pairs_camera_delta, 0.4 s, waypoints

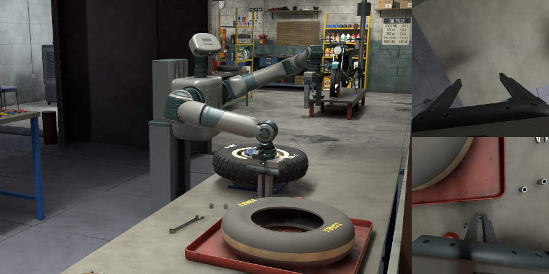R 207 235 1745, 0 98 20, -78 -12 61, 12. L 536 -163 2498, -1 98 19, -62 15 -77, 114. Base. Camera 1354, 0 -98 -20

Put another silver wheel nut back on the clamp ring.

R: position x=+0 y=-58 z=-12 rotation rx=+0.2 ry=-11.3 rz=-2.3 grip=-12 | L: position x=+0 y=+0 z=+0 | base forward=+0 left=+0 turn_left=+0.0
